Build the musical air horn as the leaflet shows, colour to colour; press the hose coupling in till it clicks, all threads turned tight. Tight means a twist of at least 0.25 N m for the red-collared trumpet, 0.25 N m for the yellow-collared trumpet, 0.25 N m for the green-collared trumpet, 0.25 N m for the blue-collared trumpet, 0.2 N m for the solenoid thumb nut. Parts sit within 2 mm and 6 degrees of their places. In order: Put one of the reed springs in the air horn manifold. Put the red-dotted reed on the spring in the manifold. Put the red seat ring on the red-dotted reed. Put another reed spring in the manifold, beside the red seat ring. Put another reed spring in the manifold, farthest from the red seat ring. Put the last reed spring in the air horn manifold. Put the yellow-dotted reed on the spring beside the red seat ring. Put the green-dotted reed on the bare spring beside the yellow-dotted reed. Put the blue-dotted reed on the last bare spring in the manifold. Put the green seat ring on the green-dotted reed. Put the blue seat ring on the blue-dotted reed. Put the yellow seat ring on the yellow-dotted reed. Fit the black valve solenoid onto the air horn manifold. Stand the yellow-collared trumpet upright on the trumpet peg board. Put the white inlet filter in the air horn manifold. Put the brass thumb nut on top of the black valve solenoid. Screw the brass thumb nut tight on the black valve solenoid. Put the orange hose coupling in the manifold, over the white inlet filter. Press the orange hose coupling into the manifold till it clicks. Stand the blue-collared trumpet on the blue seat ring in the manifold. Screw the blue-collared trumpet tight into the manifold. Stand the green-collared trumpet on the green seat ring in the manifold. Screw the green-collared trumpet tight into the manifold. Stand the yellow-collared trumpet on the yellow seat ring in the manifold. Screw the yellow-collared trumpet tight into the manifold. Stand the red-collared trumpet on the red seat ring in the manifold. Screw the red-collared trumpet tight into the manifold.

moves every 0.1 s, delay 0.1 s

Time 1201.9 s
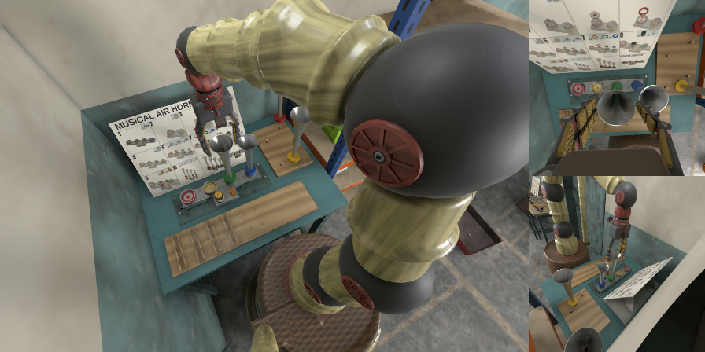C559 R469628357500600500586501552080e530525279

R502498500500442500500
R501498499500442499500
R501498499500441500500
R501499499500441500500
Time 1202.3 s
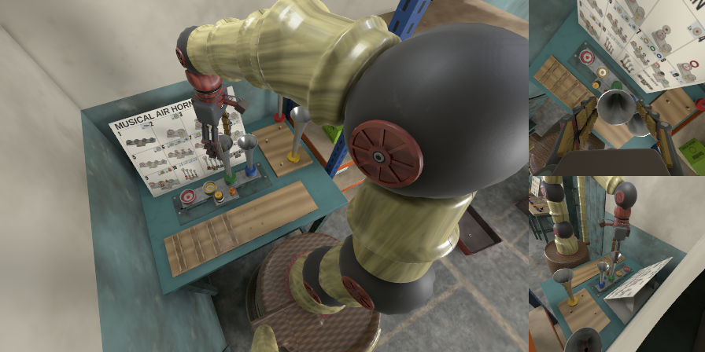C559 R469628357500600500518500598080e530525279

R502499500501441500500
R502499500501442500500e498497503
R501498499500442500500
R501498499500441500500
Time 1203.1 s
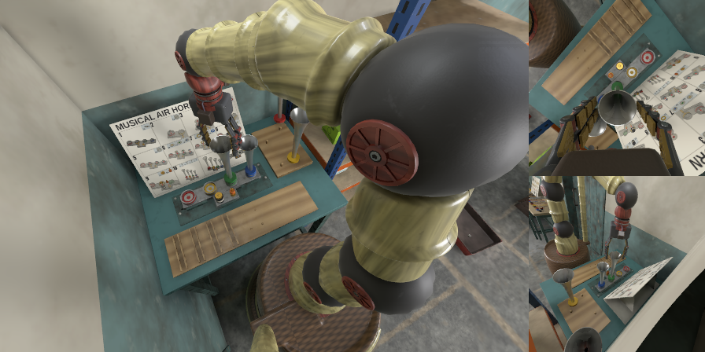C559 R469629357501600500403501526080e530526279

R501499500
R501499500500500501487
hold
hold
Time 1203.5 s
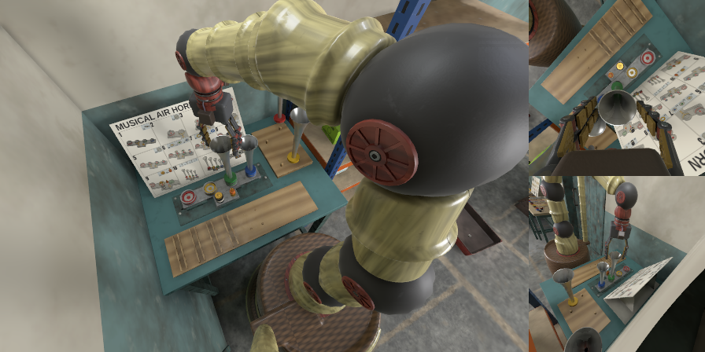C559 R469629357500600500403500526080e530526279

hold
hold
hold
hold
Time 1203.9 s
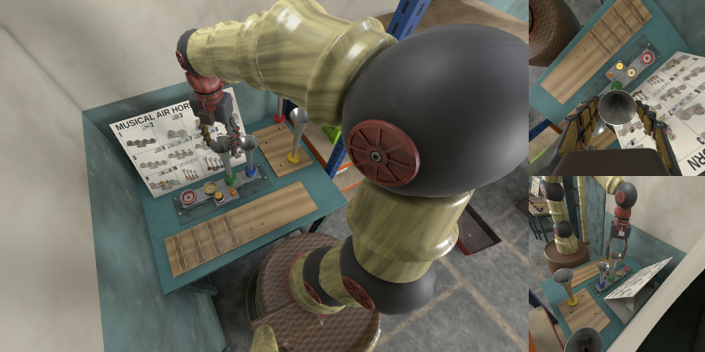C559 R469629357500600500403500526070e530526279

hold
R502499499500513500500
R502499499500535500500
R502499499500552500500
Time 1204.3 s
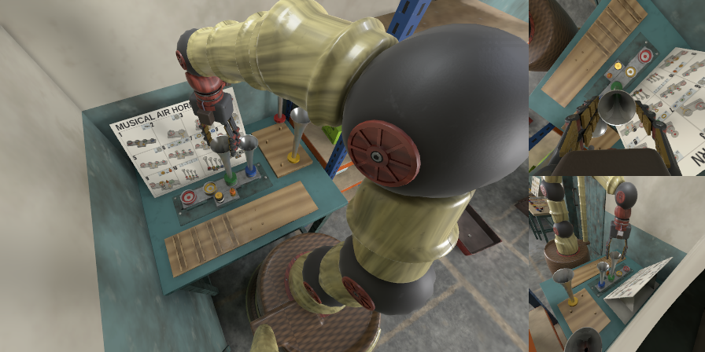C559 R469629357500600500408500538070e530525279

R502499499500558500500
R502499499500559500500
R502499499500559500500
R502499500499559500500
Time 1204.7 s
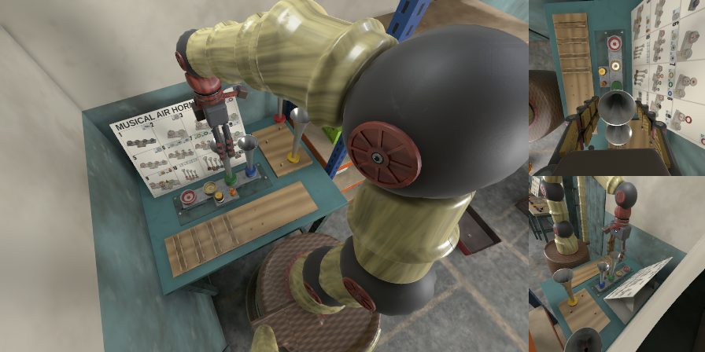C559 R469629357500600500466500594070e530526279

R502499500500559501500
R502499500500559501500
R502499500500558500500
R502499500499558500500
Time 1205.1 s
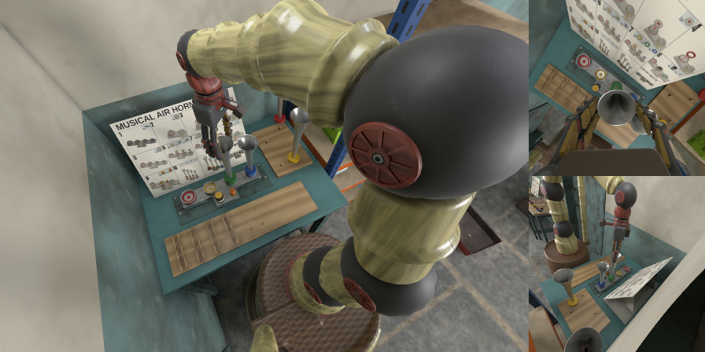C559 R469629357500600500549500587070e530526279

R502499500500559501500
R502499500500559501500
R502499500500559501500
R502498501499559501500
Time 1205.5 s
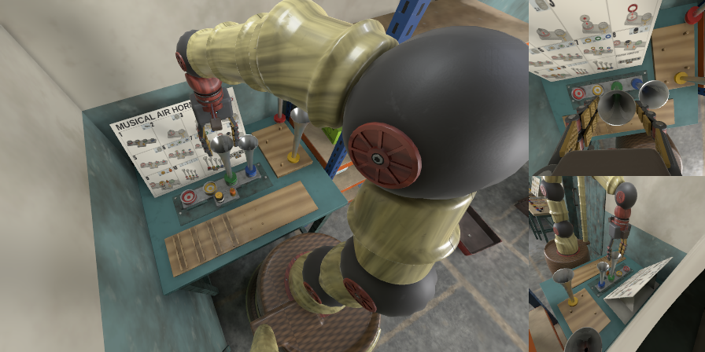C559 R469629357500600500598500521070e530526279

R503498501500558500500
R503498501500558500500
R503498500500559500500
R503499500500559500500
